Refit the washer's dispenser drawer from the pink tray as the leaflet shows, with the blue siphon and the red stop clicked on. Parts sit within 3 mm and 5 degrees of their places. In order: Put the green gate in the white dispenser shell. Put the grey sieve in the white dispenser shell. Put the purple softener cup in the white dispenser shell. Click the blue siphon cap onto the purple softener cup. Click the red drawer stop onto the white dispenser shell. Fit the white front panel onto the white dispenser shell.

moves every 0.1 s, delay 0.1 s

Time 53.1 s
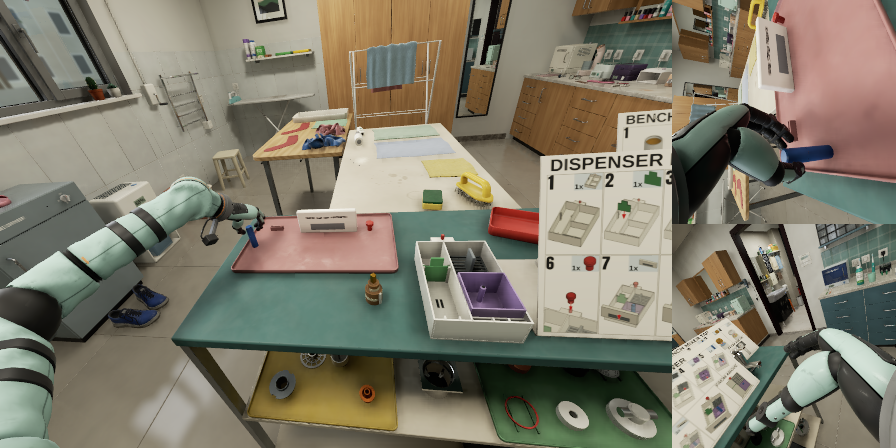C534 R623534217500539592600501499081t513490603i518589604m503590605e588575130 L432591393474588540415500447023t513478604i520442605m506442605e389558300 E525521

Lt500499500i500501500m500502500
Lt500495500i500504500m500504500
Lt500496500m500504500
Lt500496500i500504500m500505500
Lt500496500i500504500m500505500
Lt500501500i500504500m499500500
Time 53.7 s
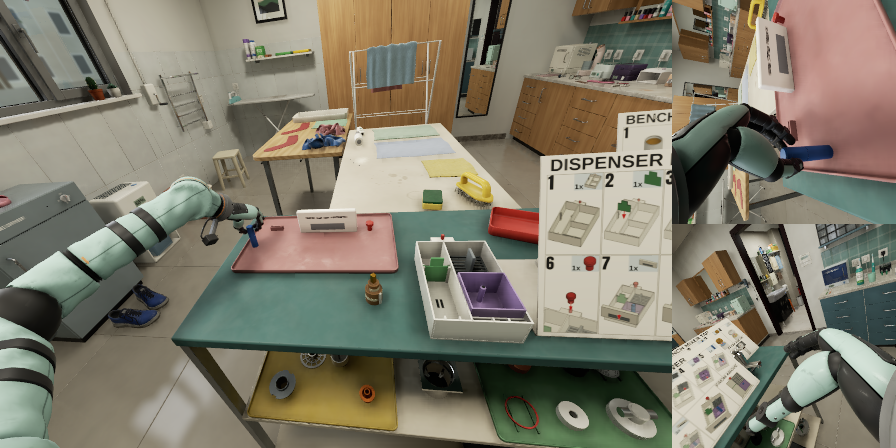C534 R623534217500539592600501499081t513490603i518589604m503590605e588575130 L432591393474588540415500447015t513474605i520446605m506447605e389558300 E525521

Li500504500m500499500
Li500505500
Li500505500
Lt500497500i500500499m500501500
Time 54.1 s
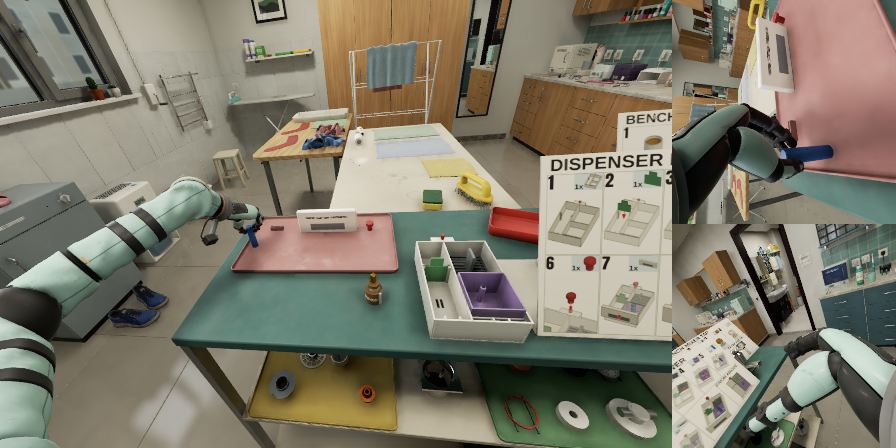C534 R623534217500539592600501499081t513490603i518589604m503590605e588575130 L432591393474588540415500447015t513476605i520451606m506446605e389558300 E525521

Lt500492498i500501499m500503499
Li500500499
L500494499i499502500
L500489499i499503499m499504498
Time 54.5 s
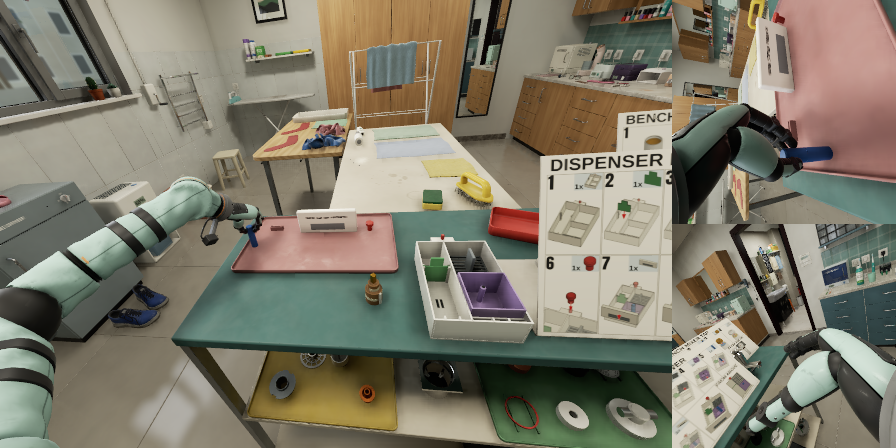C534 R623534217500539592600501499081t513490603i518589604m503590605e588575130 L432591393474588540415500447012t513473604i520450605m506447605e389558301 E525521

L500484498t501494499
L500482499
L500487499t501493498m500504499
Li500503499
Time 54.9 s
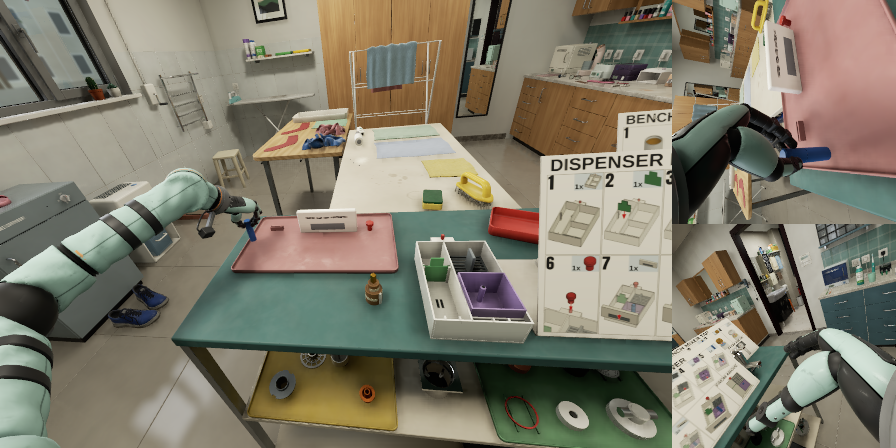C534 R623534217500539592600501499081t513490603i518589604m503590605e588575130 L432585393474588540415500447011t513473604i520451605m505447605e389555301 E525521

Lt500492498
Li499504499m500505498
L501498498
L508494495500501500500
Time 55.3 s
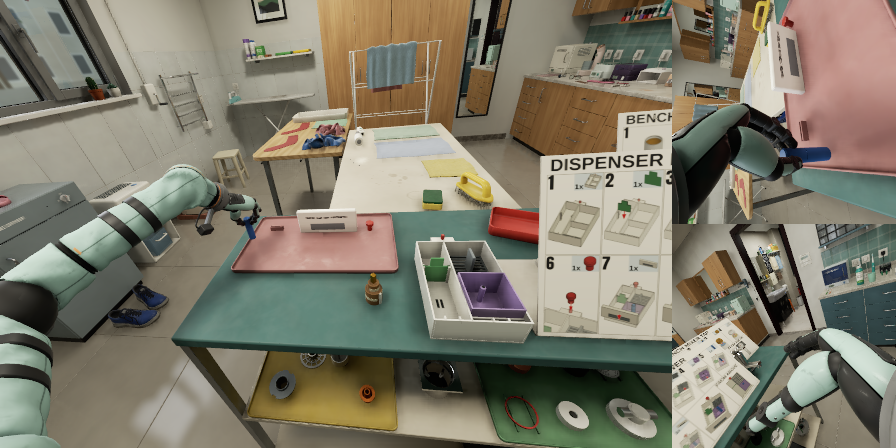C534 R623534217500539592600501499081t513490603i518589604m503590605e588575129 L432584393474588540415500447010t513473604i520452605m505447605e389555301 E525521

L517490490500502500500t500492497
L530489484500503500500t500491497
L541489479500503500500
L547490477500503500500t500490497m500506498
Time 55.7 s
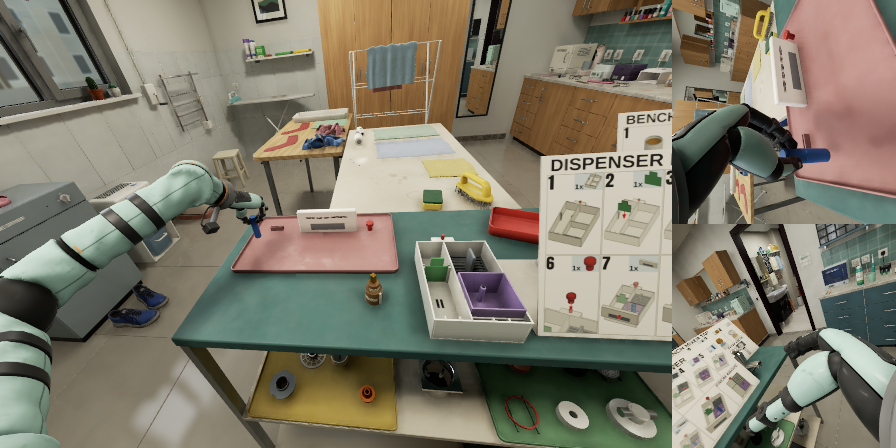C534 R623534217500539592600501499081t513490603i518589604m503590605e588575130 L443581388475588541414500449010t513473604i520452605m505447605e391554302 E525521

L548491476499504499500
L548492476499504499500
L548492476499504499500
L548492476499504499500
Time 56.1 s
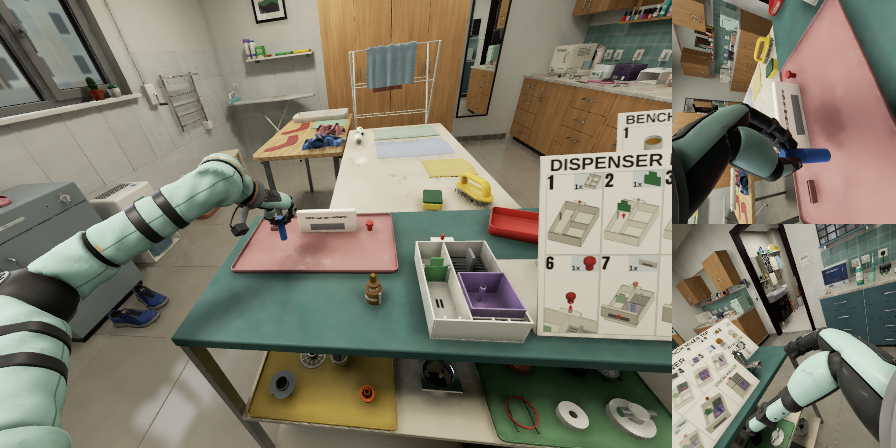C534 R623534217500539592600501499081t513490603i518589604m503590605e588575130 L464578377478588542411500454010t513472604i520452605m505448605e397555308 E525521

L548493476499504499500
L548494476500504499500
L548494476500504499500
L548494475499505499500
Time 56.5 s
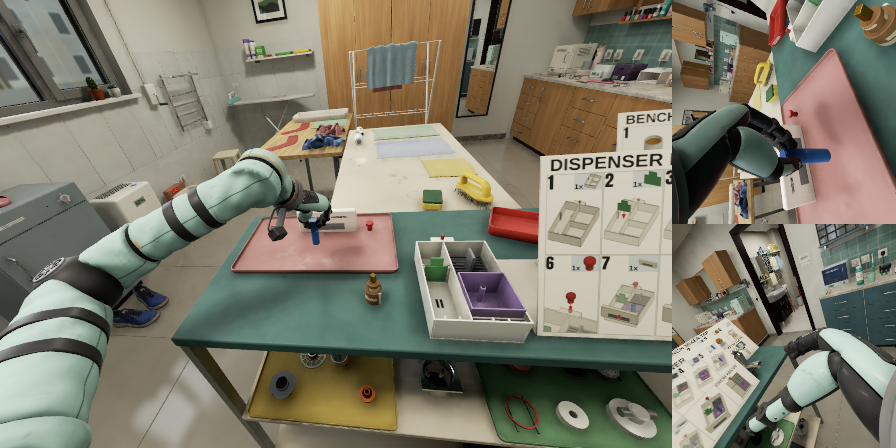C534 R623534217500539592600501499081t513490603i518589604m503590605e588575130 L486576367481588543409500459010t513472604i520452605m505448605e409557316 E525521

L548494476499505499500
L548494476499504499500
L548495476499504499500
L548495476500504499500
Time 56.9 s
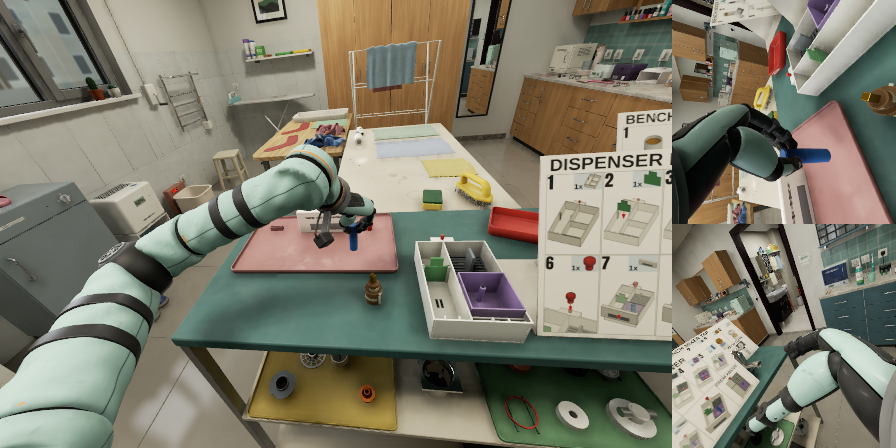C534 R623534217500539592600501499081t513490603i518589604m503590605e588575129 L508574356484589542406500465010t513472604i520452605m505448605e426557322 E525521

L548495476500504499500
L547496475499504499500
L547496476499504499500e546501502
L547497476500504499500e547501499
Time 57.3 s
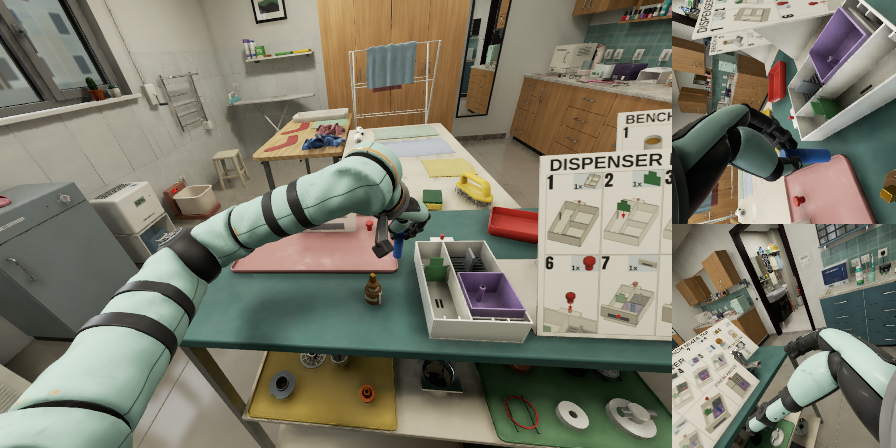C534 R623535217500539592600501499081t513490603i518589604m503590605e587575129 L529573345487590542404500471010t513472604i520452605m505448605e446556324 E525521

L547498476500504499500e546499496
L546498477500504499500e544499493
L543500478500504499500
L533505482500503499500
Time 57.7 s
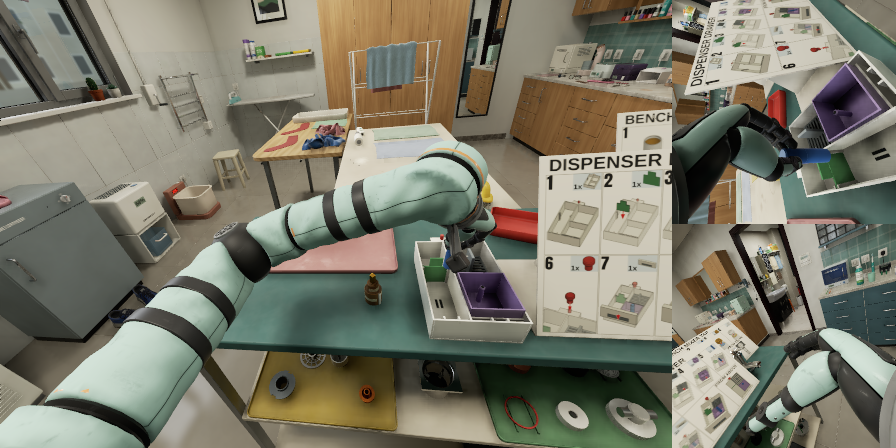C534 R623535217500539592600501499081t513490603i518589604m503590605e587575130 L551573335489590542403500476010t513472604i520452605m505448605e466555321 E525521

L522509488500502499500
L511511494500502499500
L502510498
L498505500
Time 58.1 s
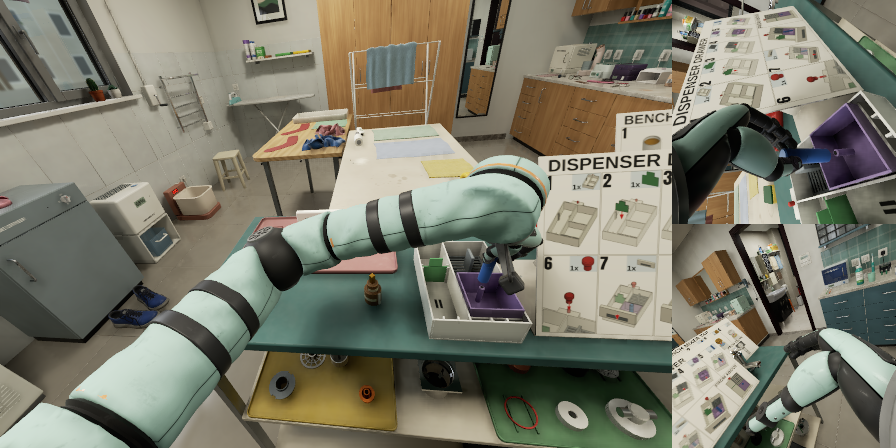C534 R623535217500539592600501499081t513490603i518589604m503590605e587575130 L560577330491590543402500479010t513472604i520452605m505448605e471558319 E525521

L498501500
hold
hold
hold
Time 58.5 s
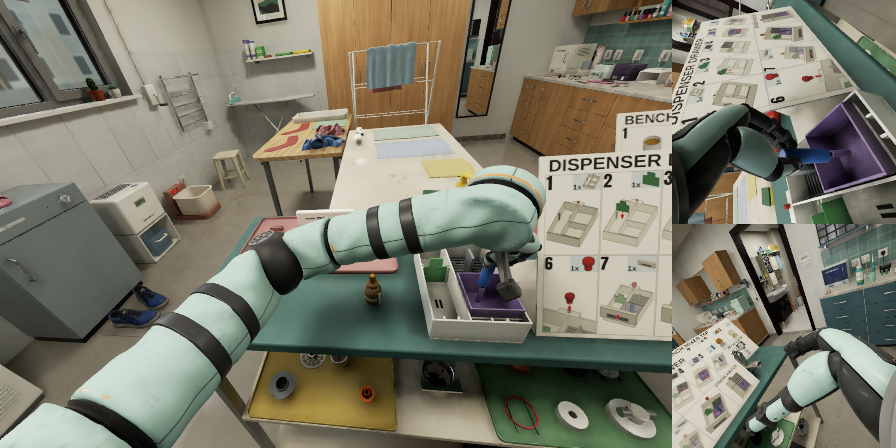C534 R623535217500539592600501499081t513490603i518589604m503590605e587575130 L560578330491590543402500479010t513472604i520452605m505448605e471559319 E525521

hold
L497498500
Lt499491497
hold
hold
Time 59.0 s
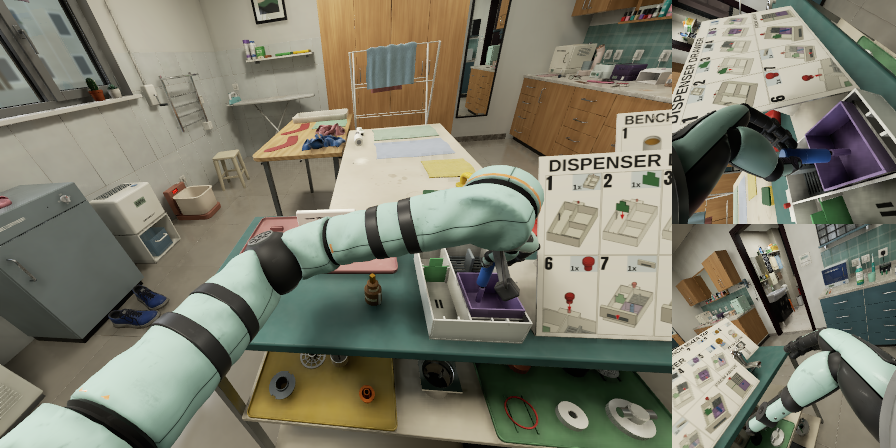C534 R623535217500539592600501499081t513490603i518589604m503590605e587575130 L559578330491590543402501479010t512472604i520452605m505447605e470559319 E525521

L498498499499500498500
L498499499499500496500
L498502500499500497500
L498505500
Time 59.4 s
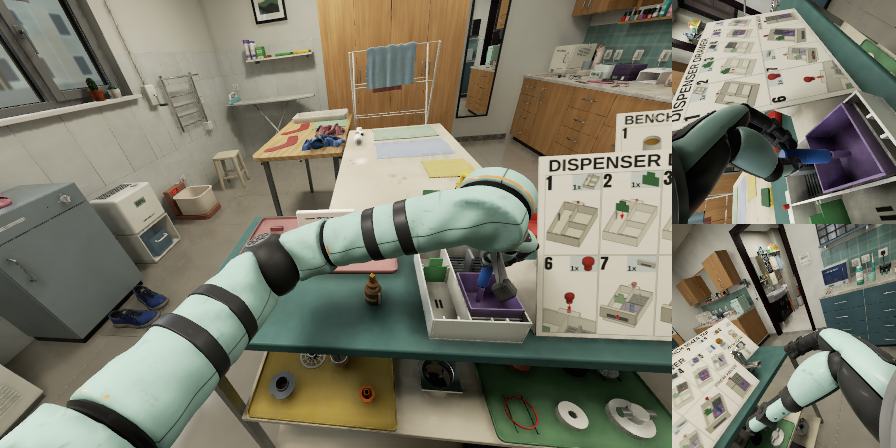C534 R623535217500539592600501499081t513490603i518589604m503590605e587575130 L559579330495591541402504479010t512473604i519452605m505447605e469560320 E525521

L499506499
L499506499
L499508499
L498510499
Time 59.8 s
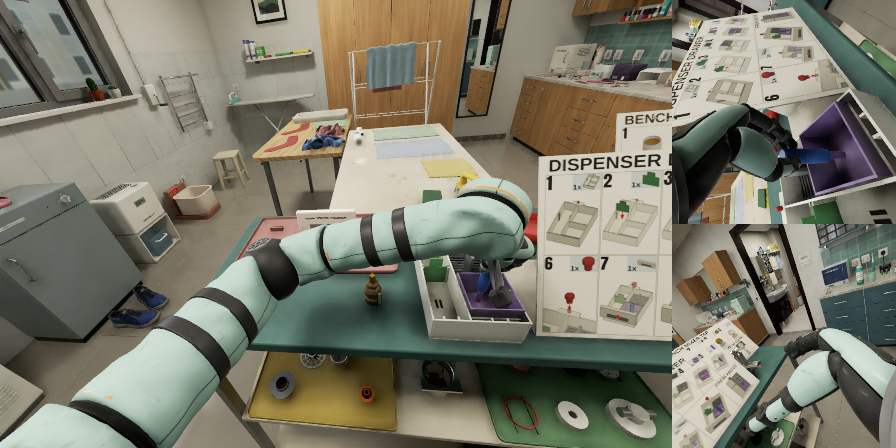C534 R623535217500539592600501499081t513490603i518589604m503590605e587575130 L559583330495591541402504479010t512473604i519452605m505447605e469562320 E525521

L498511499
L499511500
L499509499
L499507499
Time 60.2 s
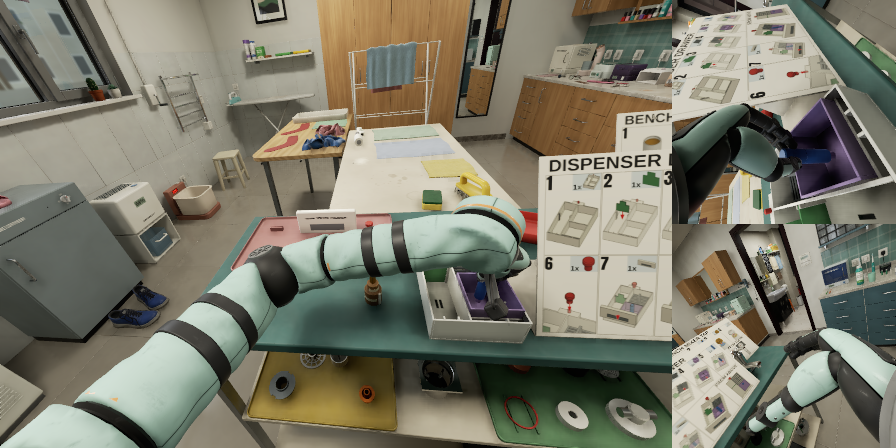C534 R623535217500539592600501499081t513490603i518589604m503590605e587575130 L559588330495591541402504479010t512473604i519452605m505447605e468566319 E525521

L498504499
L498500500
Lt501491498m500507497
hold
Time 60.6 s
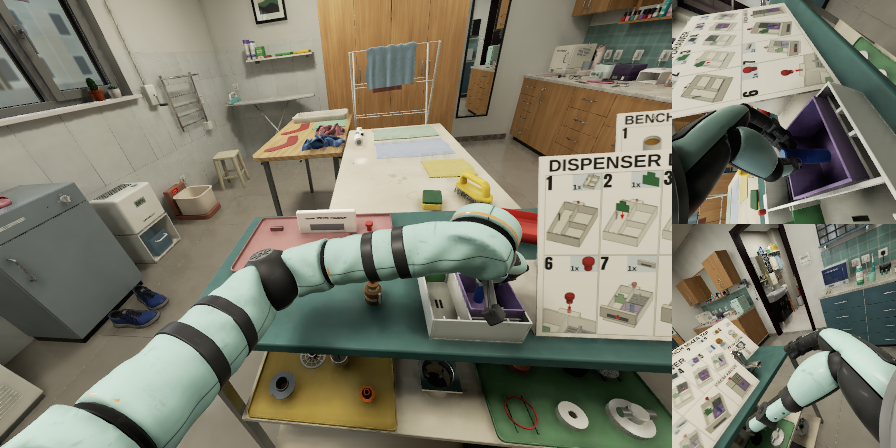C534 R623535217500539592600501499081t513490603i518589604m503590605e587575130 L559590330495591541402504479010t512473604i519452605m505447605e468567319 E525521

Lt501488496i499504498m499508496
L499500499t502480493i499508497m499511495
L499501499t502478491i499509497m499512494
L499502499t502478491m500513494
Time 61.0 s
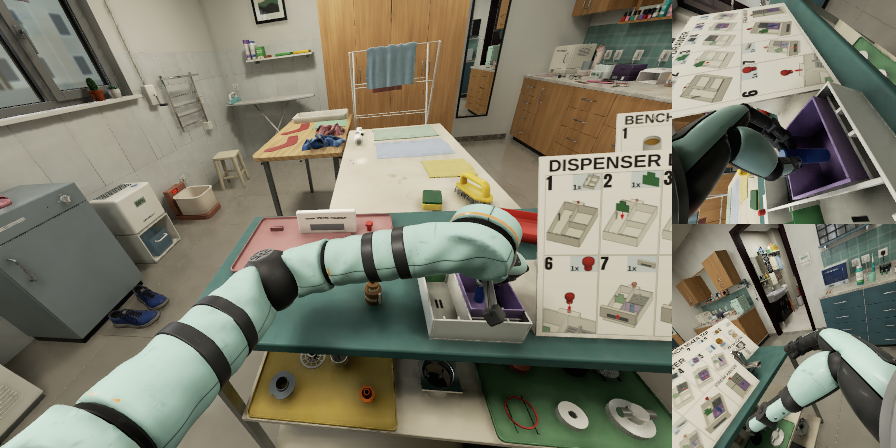C534 R623535217500539592600501499081t513490603i518589604m503590605e587575130 L559590330495591541402504479008t513472604i520454604m505448605e468567319 E525521

L499502500
L498502500m499514493
L498504500
L499505500
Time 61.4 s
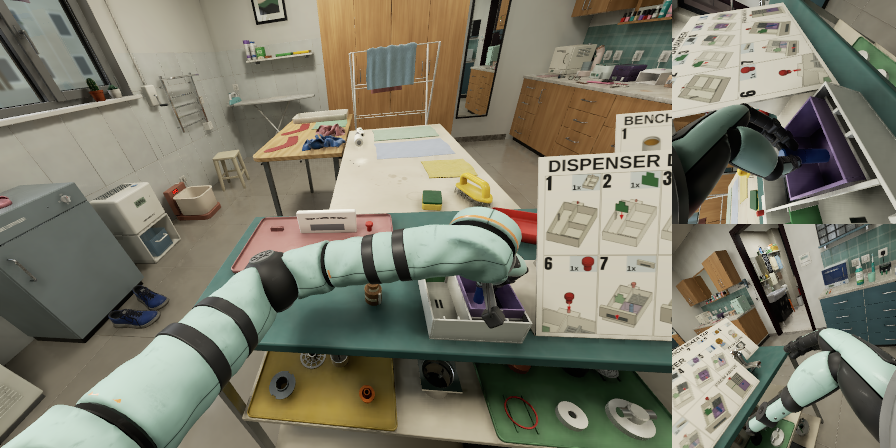C533 R623535217500539592600501499081t513490603i518589604m503590605e587575130 L559591330495591541402504479007t512471604i520455604m504448605e468568319 E525521

hold
hold
hold
L498500501
L498497501
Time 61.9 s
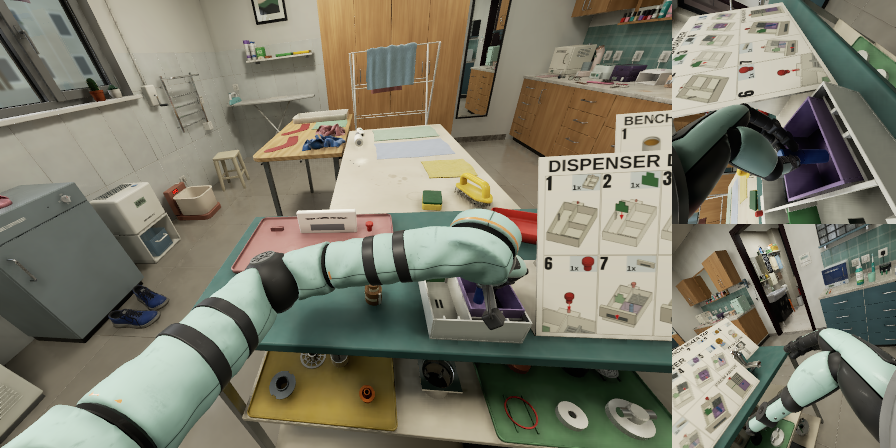C533 R623535217500539592600501499081t513490603i518589604m503590605e587575130 L559591330495591541402504479006t512470604i520456604m503447605e468568319 E525521

L499496500
L499494500
hold
hold
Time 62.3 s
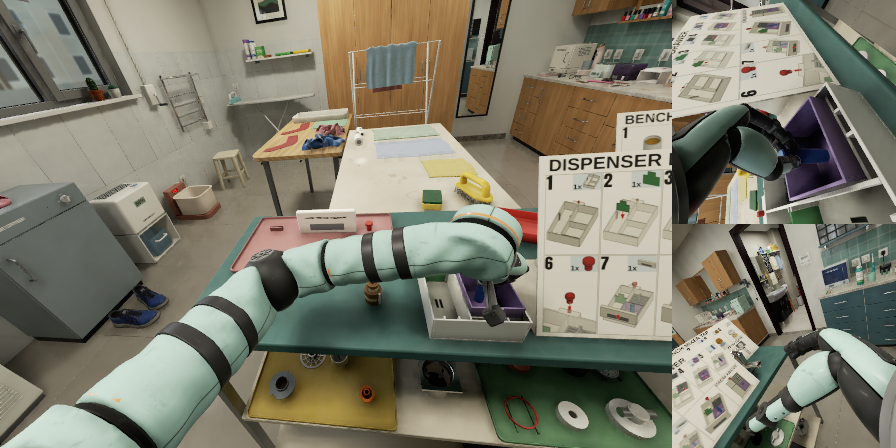C534 R623535217500539592600501499081t513490603i518589604m503590605e587575130 L559590330495591541402504479006t512470604i520456604m503447605e468567319 E525521

hold
hold
L498500500
L498502500t501485494i498504498m501512494
L499502499t500495498i499501499m501504498
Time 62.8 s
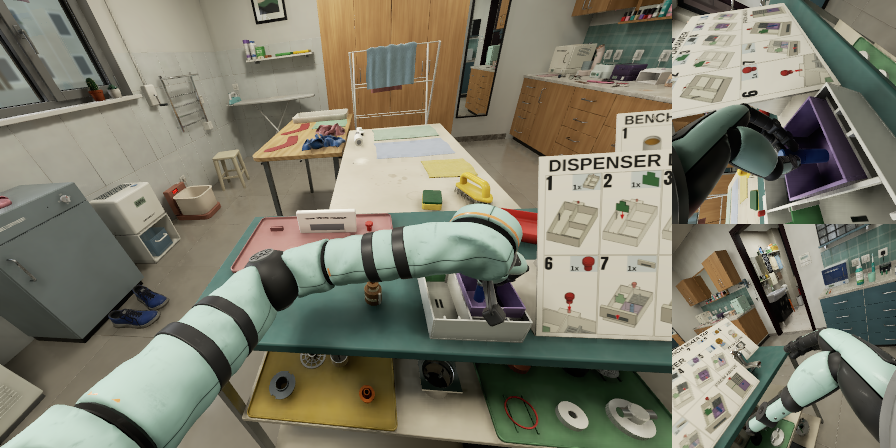C534 R623535217500539592600501499081t513490603i518589604m503590605e587575130 L559590330495591541402504479006t512470604i520456604m503447605e467567319 E525521

L499500499t500501500i500499500m500499500
Lt500501500i501499500
Lt500502500i501498500m499499500
Lt500502500i500497500m500498500
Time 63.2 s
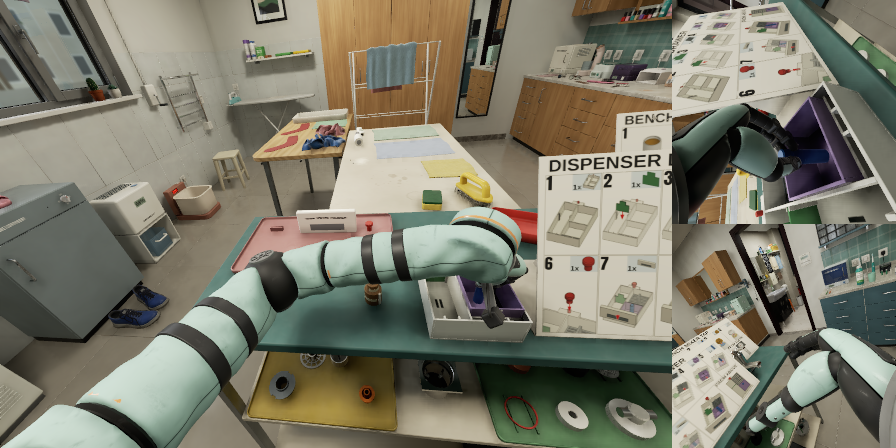C534 R623535217500539592600501499081t513490603i518589604m503590605e587575130 L559591330495591541402504479010t512472604i520455604m503445605e468567319 E525521

Lt500506500i500492501m500495500
Li500491501m501495500
Lt501504501i500492501m502497500
Lm502501500
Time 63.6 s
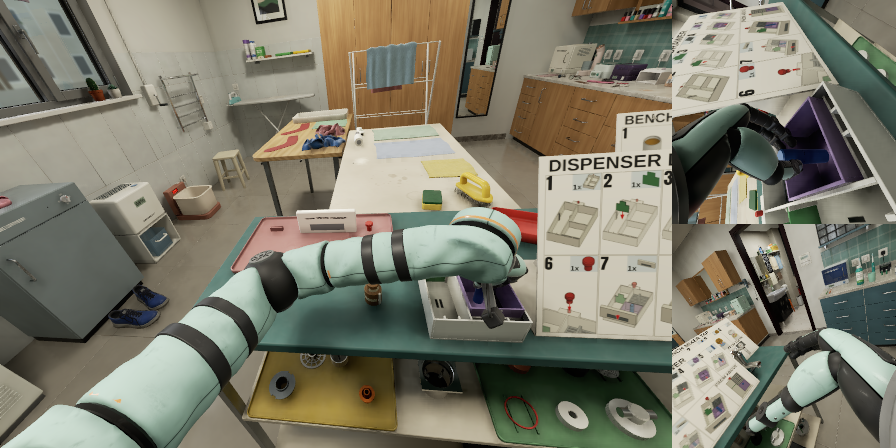C534 R623535217500539592600501499081t513490603i518589604m503590605e587575130 L559591330495591541402504479021t512478604i520446605m503440605e468567319 E525521

L499496500
L498488501500499499500i500499500
L495480505t500502500i500497500m500499500
L486478519499497500500t500506500i500493500m500495500
